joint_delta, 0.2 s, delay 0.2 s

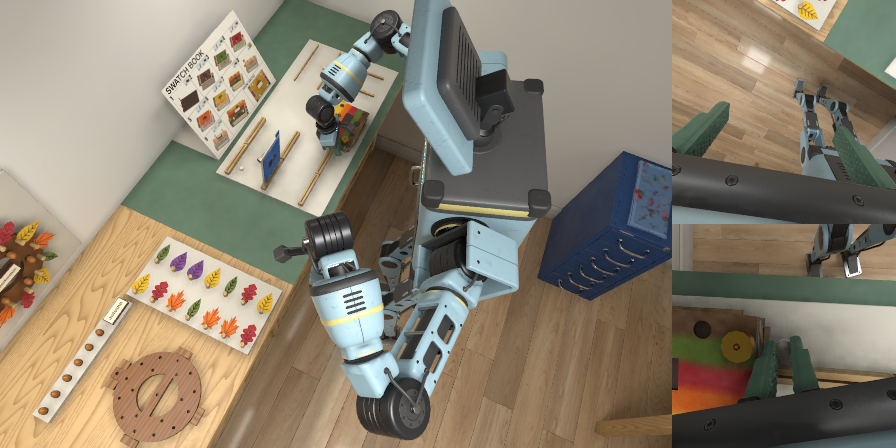R joints 86 52 -113 101 91 -72 47, 329 -301 835, -34 -1 -94, -1 100 0, 15. L joints 124 71 -81 128 118 -110 62, 283 319 1228, -1 0 -100, 0 -100 0, 110. Torso joints 513. Base. Camera 260 647 2120, 2 -46 -89, -98 -16 6

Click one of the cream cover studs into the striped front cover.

R580553486614467416413485 L500498500500501500502500 B500500500
